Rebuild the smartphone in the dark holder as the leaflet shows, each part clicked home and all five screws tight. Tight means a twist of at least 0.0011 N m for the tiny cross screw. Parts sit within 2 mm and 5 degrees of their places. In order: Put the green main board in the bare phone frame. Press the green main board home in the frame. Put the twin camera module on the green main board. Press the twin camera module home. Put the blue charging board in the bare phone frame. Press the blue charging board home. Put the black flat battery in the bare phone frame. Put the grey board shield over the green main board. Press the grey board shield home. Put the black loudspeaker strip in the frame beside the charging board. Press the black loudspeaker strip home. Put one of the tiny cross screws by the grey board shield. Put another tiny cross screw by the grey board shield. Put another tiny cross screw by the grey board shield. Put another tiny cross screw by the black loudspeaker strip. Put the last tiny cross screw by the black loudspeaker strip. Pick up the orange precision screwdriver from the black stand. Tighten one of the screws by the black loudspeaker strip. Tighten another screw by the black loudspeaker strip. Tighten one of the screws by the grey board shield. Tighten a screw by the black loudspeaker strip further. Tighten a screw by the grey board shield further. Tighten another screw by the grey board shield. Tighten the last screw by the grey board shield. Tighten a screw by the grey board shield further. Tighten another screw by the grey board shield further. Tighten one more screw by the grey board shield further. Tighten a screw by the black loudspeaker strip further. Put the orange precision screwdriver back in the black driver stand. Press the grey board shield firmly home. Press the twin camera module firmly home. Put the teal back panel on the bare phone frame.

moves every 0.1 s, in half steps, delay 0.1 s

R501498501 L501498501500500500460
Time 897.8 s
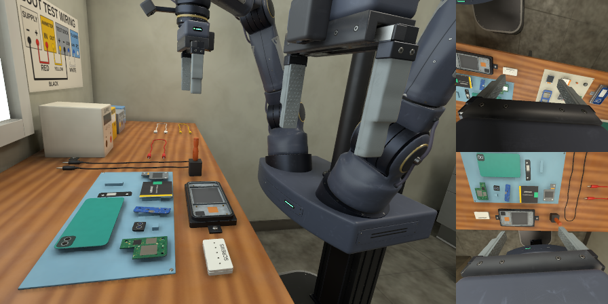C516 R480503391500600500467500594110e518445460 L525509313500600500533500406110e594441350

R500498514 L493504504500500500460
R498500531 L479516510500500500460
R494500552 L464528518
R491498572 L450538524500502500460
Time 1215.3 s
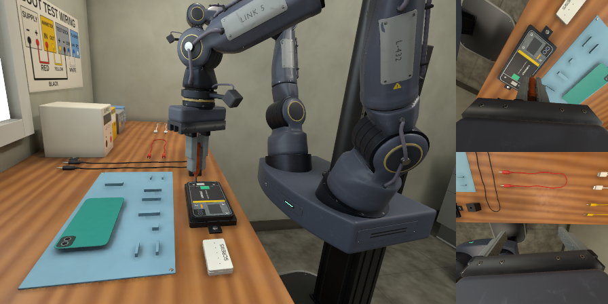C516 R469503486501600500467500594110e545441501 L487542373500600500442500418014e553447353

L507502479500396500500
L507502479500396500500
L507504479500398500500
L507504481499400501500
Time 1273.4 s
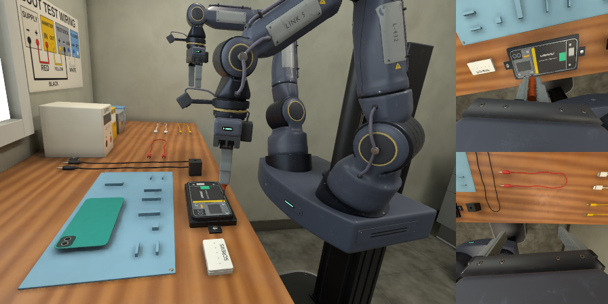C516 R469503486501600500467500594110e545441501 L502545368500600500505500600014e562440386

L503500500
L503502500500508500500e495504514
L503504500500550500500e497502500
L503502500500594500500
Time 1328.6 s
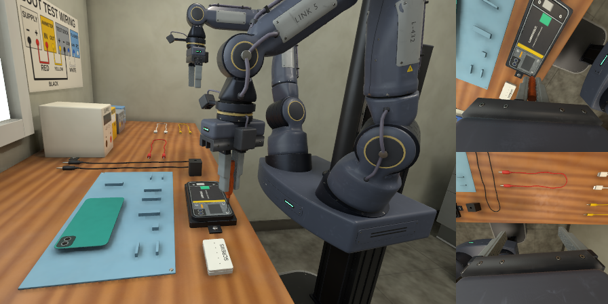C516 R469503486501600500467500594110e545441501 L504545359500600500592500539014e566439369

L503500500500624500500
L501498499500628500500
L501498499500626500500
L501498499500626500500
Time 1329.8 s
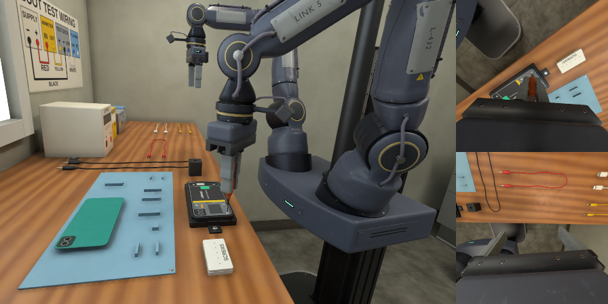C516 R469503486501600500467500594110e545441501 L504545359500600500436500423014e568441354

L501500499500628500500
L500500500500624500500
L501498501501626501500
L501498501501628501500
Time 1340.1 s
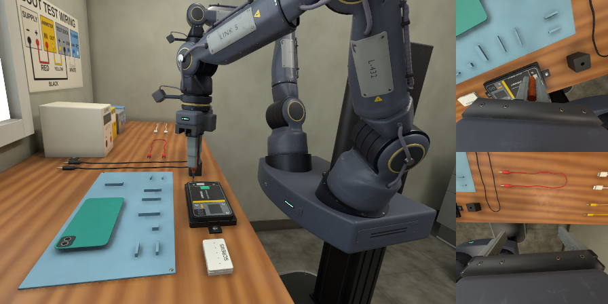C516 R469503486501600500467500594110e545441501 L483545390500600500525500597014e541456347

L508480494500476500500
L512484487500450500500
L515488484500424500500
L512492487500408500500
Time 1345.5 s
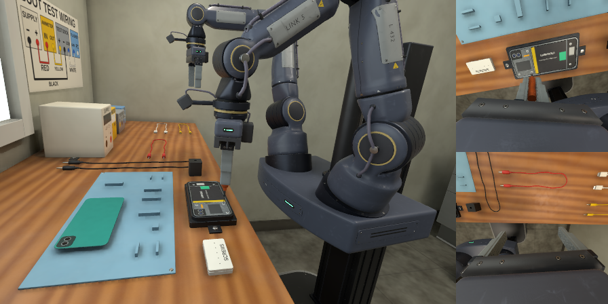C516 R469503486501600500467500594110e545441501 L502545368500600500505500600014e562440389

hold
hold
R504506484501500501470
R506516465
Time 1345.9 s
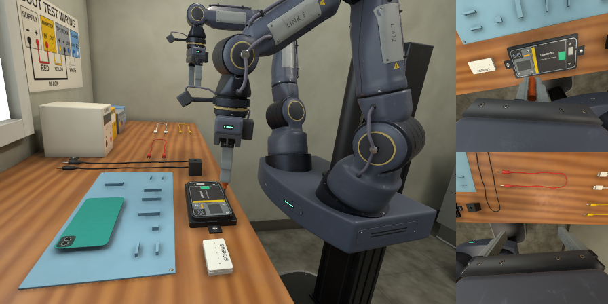C516 R469503486501600500467500594110e545441501 L502544368500600500505500600014e563440389

R509526445500498500500 L501498499
R509534431500496500500
R513544415500494500500
R514548402499494501500
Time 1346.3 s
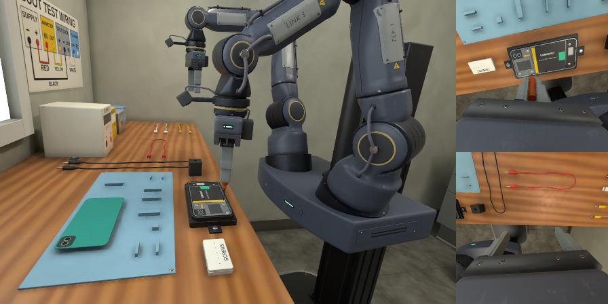C516 R470510474500600501465499594083e542441500 L502544368500600500505500600014e563440389

R514550399499494501500
R514550399500494500500
R514552399500494500500
R512550401499494501500
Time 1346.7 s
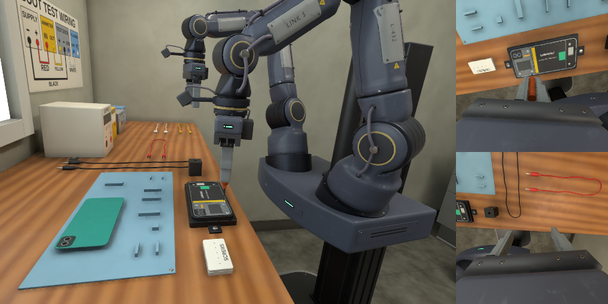C516 R472520453500600501462499592080e533441494 L502544368500600500505500600014e563440389

R514550399499494501500
R515550398497494500500
R512550401497494500500
R512550401499494501500
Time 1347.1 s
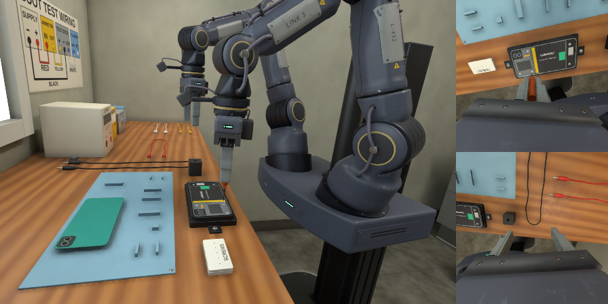C516 R474531433500600501458499591080e523442483 L502544368500600500505500600014e563440389

R511544411
R513540421500496500500
R509528442
R506520459
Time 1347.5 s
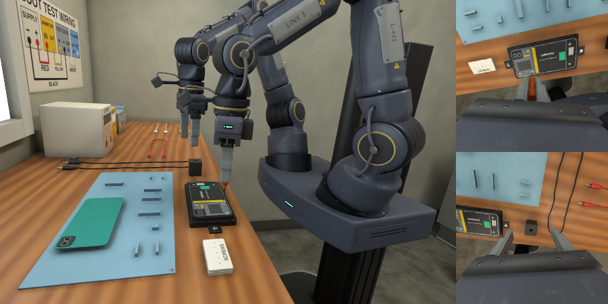C516 R476540415500600501455499589080e515445470 L502544368500600500505500600014e563440389

R504510479499498501500
hold
hold
hold
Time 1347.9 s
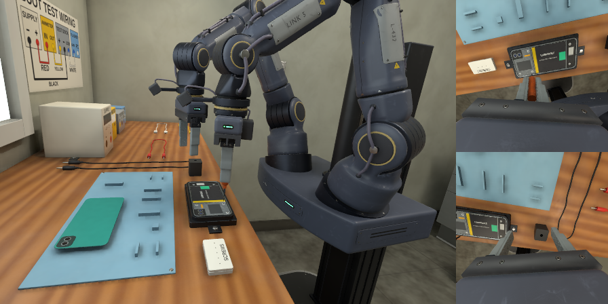C516 R476542411500600501454499589080e514446468 L502544368500600500505500600014e563440389

hold
hold
R501498501
R500498503
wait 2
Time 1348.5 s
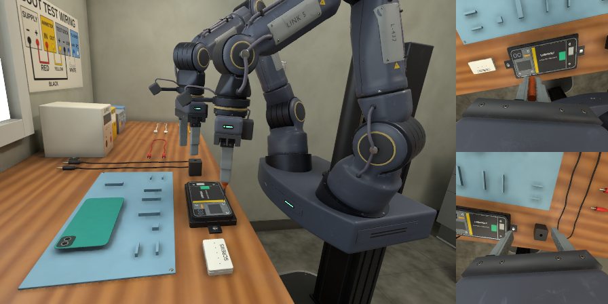C516 R476542411500600501454499589080e514446468 L502544368500600500505500600014e563440389

hold
L501504501
L501506501
hold
L503502500
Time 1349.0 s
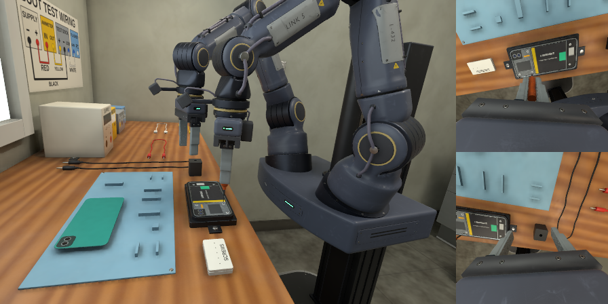C516 R476542411500600501454499589080e514446468 L502545368500600500505500600014e562440389

L503500500
hold
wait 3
L500498503
hold
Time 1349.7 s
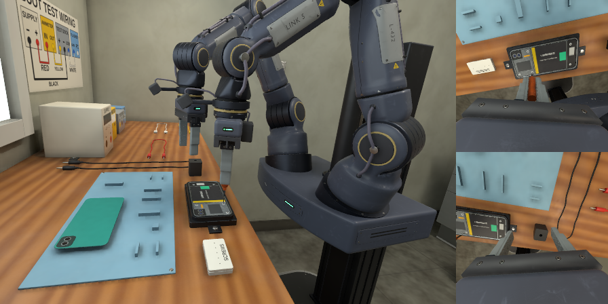C516 R476542411500600501454499589080e514446468 L502545368500600500505500600014e562440389

hold
hold
L503500500
L504502499
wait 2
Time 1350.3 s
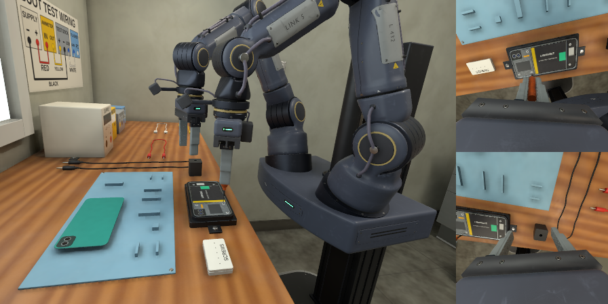C516 R476542411500600501454499589080e514446468 L502545368500600500505500600014e562440389

hold
L501500501500548500500
L501500501500598500500
L500500500500624500500
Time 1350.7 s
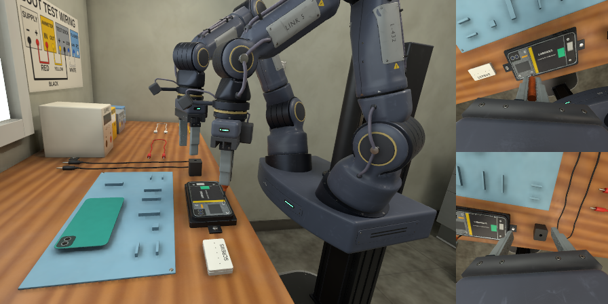C516 R476542411500600501454499589080e514446468 L502546368500600500537500593014e562439384

L501500499501624501500
L501500499501626501500
L503500500500626500500
L501500501500626500500
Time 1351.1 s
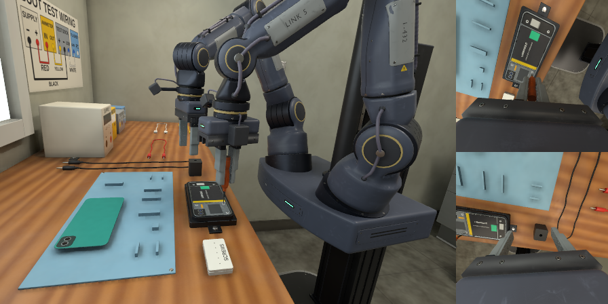C516 R476542411500600501454499589080e514446468 L502546368500600500596500529014e564439374

L501500501500624500500
L501498501500626500500
L501498501500626500500
L501500501500628500500
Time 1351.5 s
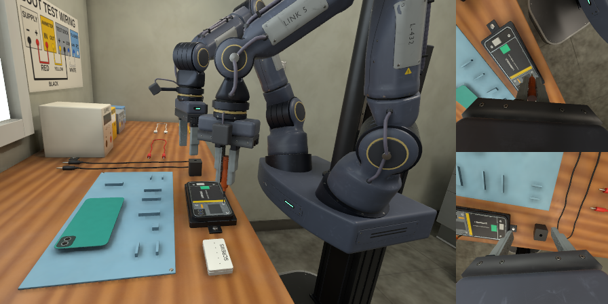C516 R476542411500600501454499589080e514446468 L502546368500600500583500444014e565440366

L500500500500624500500
L501500501500624500500
L501500501500626500500
L501500501500626500500
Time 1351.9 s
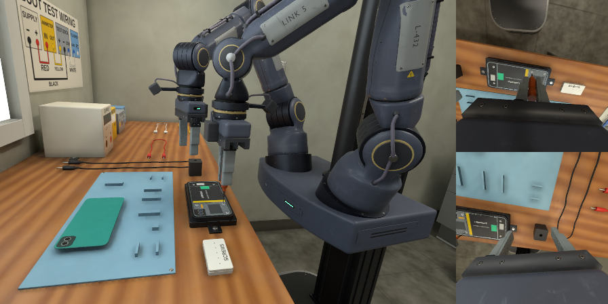C516 R476542411500600501454499589080e514446468 L502546368500600500510500401014e565441360

L503498500500628500500
L503498500500628500500
L503500500500624500500
L501500501500626500500
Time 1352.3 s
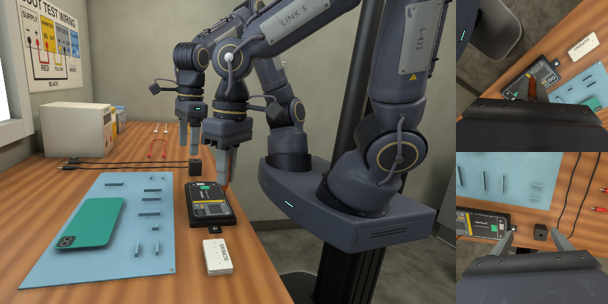C516 R476542411500600501454499589080e514446468 L502546368500600500428500431014e565442355

L501500501500626500500
L501498501500626500500e498504487
L501498501500626500500
L501500501500628500500
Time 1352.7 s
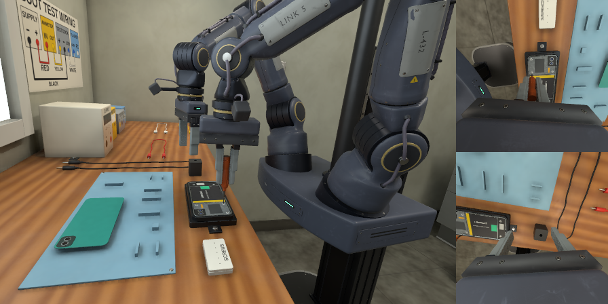C516 R476542411500600501454499589080e514445468 L502545368500600500401500513014e565443352

L503500500500626500500
L503500500501626501500
L501500501501626501500
L501498501500628500500
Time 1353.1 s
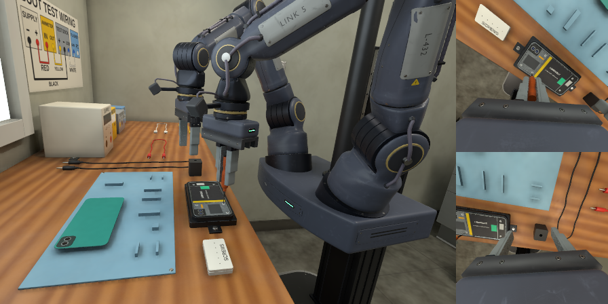C516 R476542411500600501454499589080e514445468 L502546368500600500448500585014e565444348

L501498501500618500500
L501500501500574500500
L501500501500528500500
L501498501500506500500
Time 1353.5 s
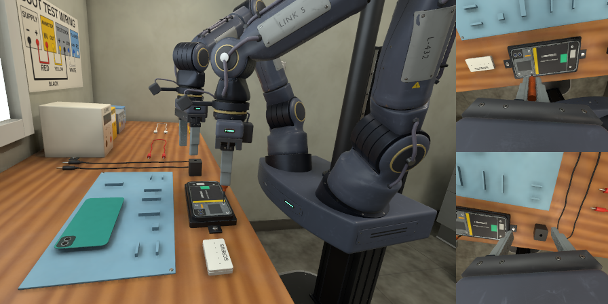C516 R476542411500600501454499589080e514445468 L502546368500600500501500600014e565445345

hold
hold
L501496501
L501492501500492500500
L501492501500450500500
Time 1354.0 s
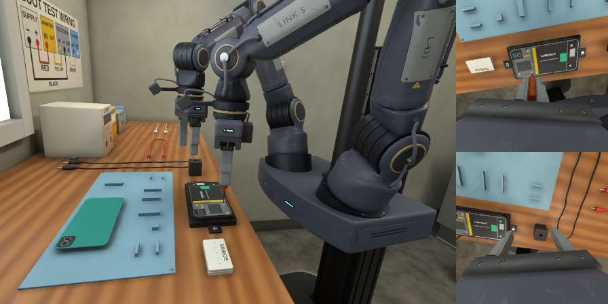C516 R476542411500600501454499589080e514445468 L502545368500600500501500600014e565445345

L501496501500404500500
L501500501499380501500
L501500501499376501500
L503498500500376500500
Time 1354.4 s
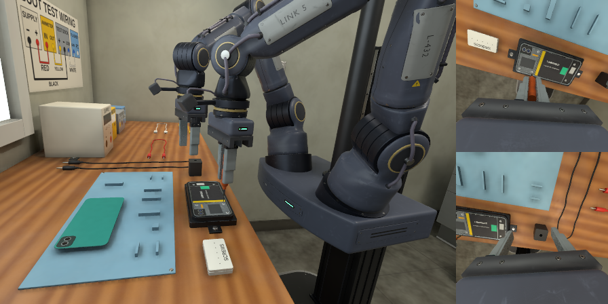C516 R476542411500600501454499589080e514445468 L502545368500600500439500580014e565444349

L503498500500376500500
L500498500500374500500e498492526
L501498501500376500500
L501498501500374500500
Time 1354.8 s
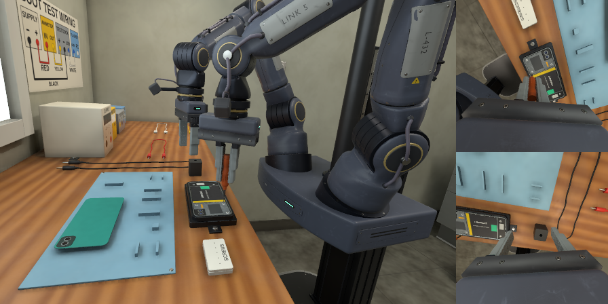C516 R476542411500600501454499589080e514446468 L502545368500600500400500504014e566442353

L501500501500374500500
L501500501500374500500
L500498500500374500500
L501498501500374500500
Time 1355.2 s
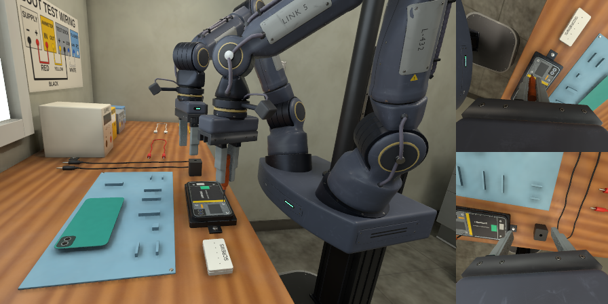C516 R476542411500600501454499589080e514446468 L502545368500600500435500424014e566441357

L501498501500376500500
L501500501500372500500
L501498499500374500500
L503498500500376500500
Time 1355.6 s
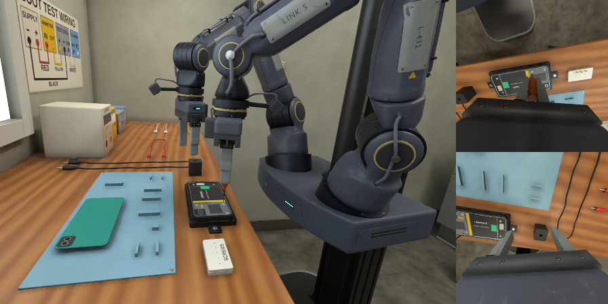C516 R476542411500600501454499589080e514446468 L502545368500600500519500402014e565440361

L503498500500376500500
L501500501500372500500e498496534
L501498501500374500500
L501498501500374500500
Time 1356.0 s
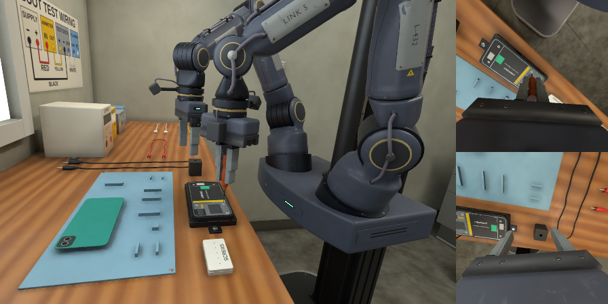C516 R476542411500600501454499589080e514446468 L502545368500600500588500453014e565440367

L503498500499374501500
L501500501499374501500
L503500503500372500500
L501498501500374500500
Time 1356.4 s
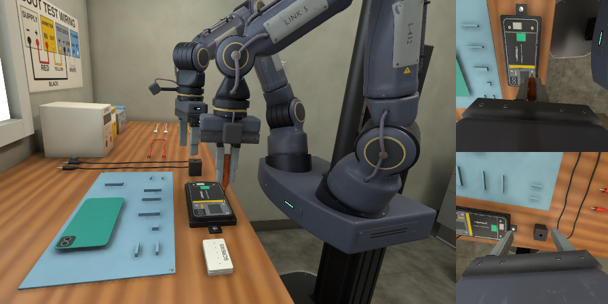C516 R476542411500600501454499589080e514446468 L502545368500600500592500538014e565439374

L503498500500372500500
L501498501499374501500
L501500501500384500500e486506567
L501500501500424500500
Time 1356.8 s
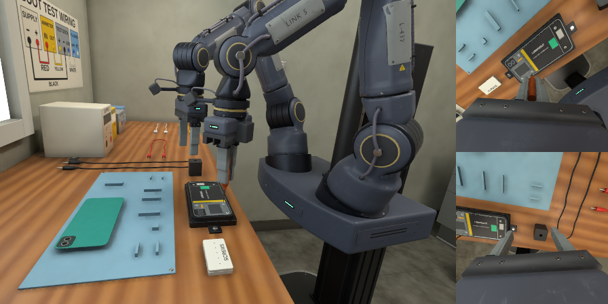C516 R476542411500600501454499589080e514446468 L502545368500600500527500596014e563440385

L501498501500470500500
hold
hold
L503502500
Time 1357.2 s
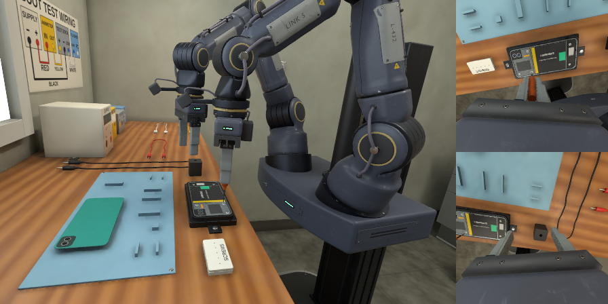C516 R476542411500600501454499589080e514446468 L502545368500600500504500600014e562440388

L503504500500508500500
L503504500500550500500
L501502499500596500500
L501500499500620500500
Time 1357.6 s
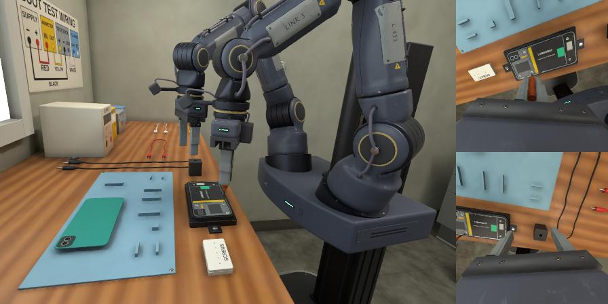C516 R476542411500600501454499589080e514446468 L502546368500600500538500593014e563439383

L501500499500622500500
L501500501501624501500
L501500501501624501500
L501500501500626500500
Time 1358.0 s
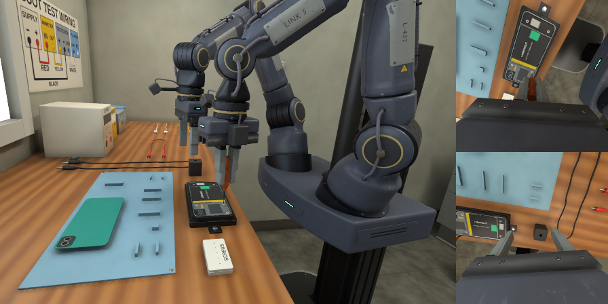C516 R476542411500600501454499589080e514446468 L502546368500600500595500531014e564439373

L501500501500628500500
L501500501500628500500
L503500500500628500500
L501500499500628500500
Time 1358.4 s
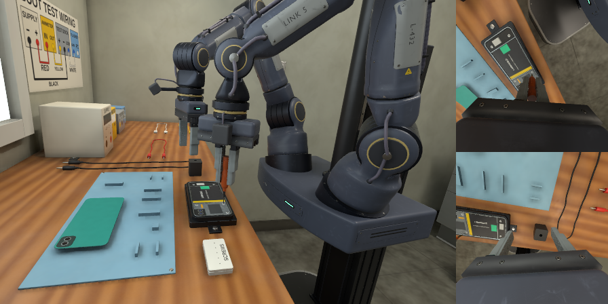C516 R476542411500600501454499589080e514446468 L502546368500600500583500445014e565440365

L500500500500626500500
L500500500500626500500
L501500501500624500500
L501500501500626500500
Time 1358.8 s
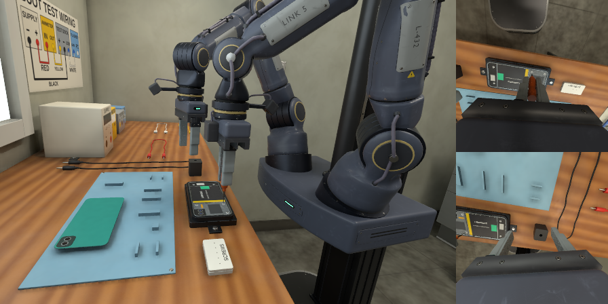C516 R476542411500600501454499589080e514446468 L502546368500600500509500400014e565441360

L503500500500626500500
L503500500500624500500
L503500500500626500500
L501500501500628500500e498504487
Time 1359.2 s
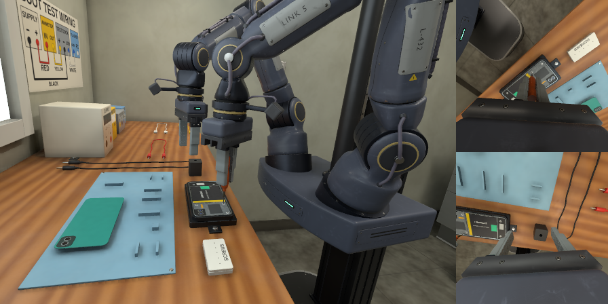C516 R476542411500600501454499589080e514446468 L502546368500600500428500430014e565442355

L501500501500628500500
L503500503500628500500
L503500500500626500500
L503500500500626500500
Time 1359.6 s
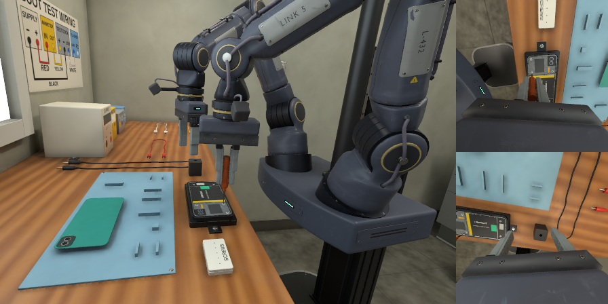C516 R476542411500600501454499589080e514446468 L502546368500600500401500512014e565443352

L503500500500628500500
L501500501501628501500
L501500501501624501500
L501500501500626500500
